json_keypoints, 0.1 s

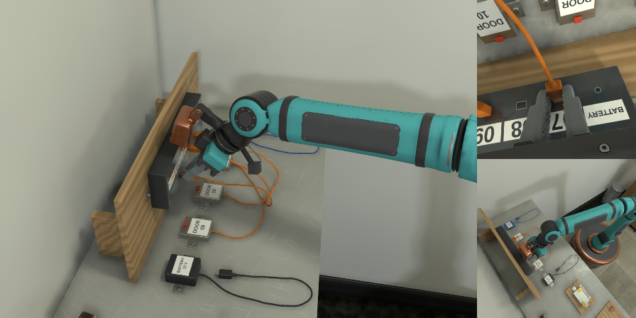R 745 -433 138, 60 -18 -78, 29 96 0, 16. Camera 754 387 849, -11 -76 -64, -99 12 2
{"arm": {"points": [672.3, -410.9, 231.0, 739.5, -449.9, 137.8, 749.8, -415.8, 137.7]}}

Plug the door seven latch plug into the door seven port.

{"arm": {"points": [682.2, -414.6, 231.0, 752.2, -446.3, 138.4, 758.0, -427.2, 138.3]}}
